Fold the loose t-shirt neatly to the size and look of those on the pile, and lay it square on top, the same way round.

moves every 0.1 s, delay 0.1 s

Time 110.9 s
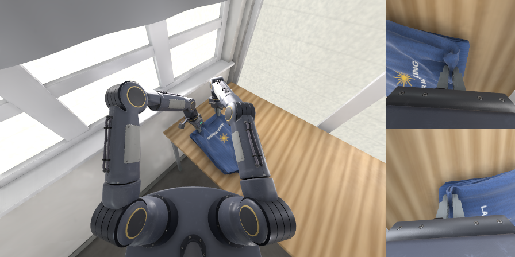C555 R541678405515598485567479429009e544600339 L508677372529596499433521571008e450572328 E500554

L492499493
L493500493
L494500494
L495500495
L496500497
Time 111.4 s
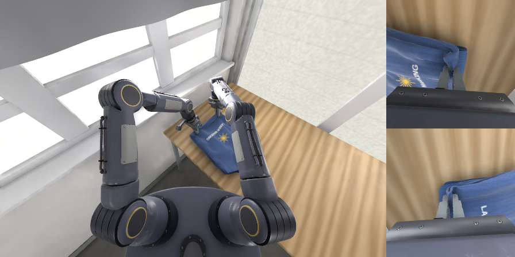C555 R541678405515598485567479429009e544600339 L504677369529596499433521571008e447569326 E500554

hold
L498500498
hold
hold
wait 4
R500501499500499501510
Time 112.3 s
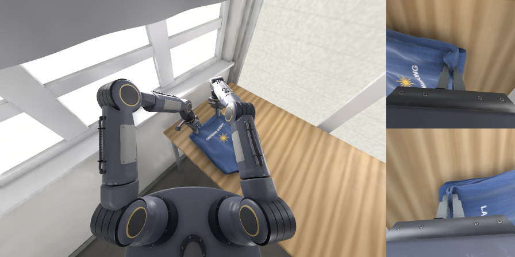C555 R541678405515598485567479429009e544600339 L504677369529596499433521571008e446569326 E500554

R500500499500499501524
R499499499
R499497499500500501536
R499495499
R500493499501500500525
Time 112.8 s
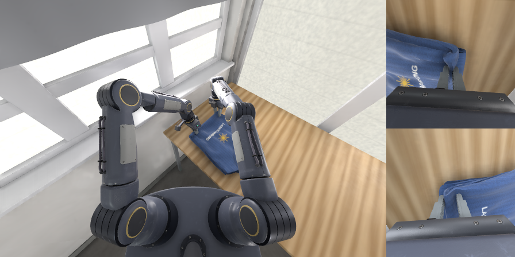C555 R541677405514598484568479429033e544601338 L504677368529596499433521571008e446569326 E500554

R500490498
R500489498500500500500
R498490496499500501500 L500500499
R496494494499500503500
R493496491499501505500
